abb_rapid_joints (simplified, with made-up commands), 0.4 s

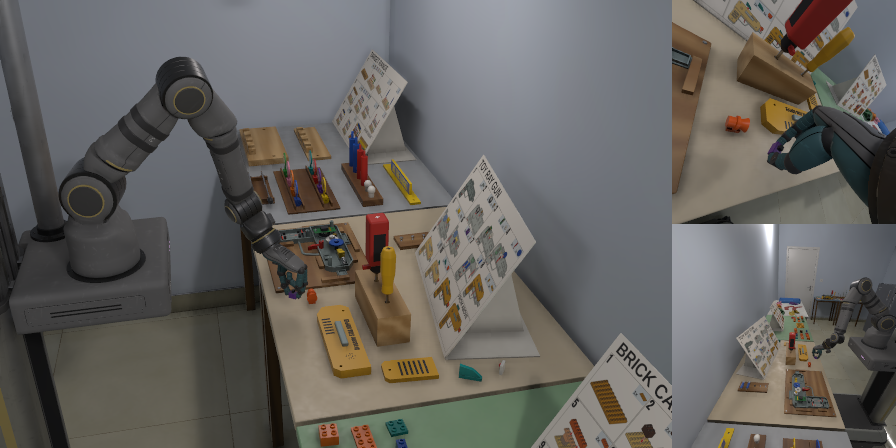R joints 10 38 24 131 71 -43 -30, 427 10 58, 0 -1 -100, 76 -65 0, 6, tips 13 26 104, 13 52 106, 5 37 53. Torso joints 583. Base. Camera 246 -1281 901, 19 87 -46, 98 -21 -1
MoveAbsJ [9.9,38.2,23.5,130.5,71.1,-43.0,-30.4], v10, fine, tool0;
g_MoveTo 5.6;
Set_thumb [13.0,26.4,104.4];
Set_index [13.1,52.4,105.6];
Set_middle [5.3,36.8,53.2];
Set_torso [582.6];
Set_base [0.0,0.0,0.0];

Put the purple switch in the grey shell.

MoveAbsJ [8.3,37.7,22.7,128.1,57.6,-33.5,-43.7], v150, fine, tool0;
g_MoveTo 0.0;
Set_thumb [13.9,34.3,102.2];
Set_index [14.2,44.5,103.4];
Set_middle [5.3,36.8,53.1];
Set_base [-0.2,0.0,0.0];
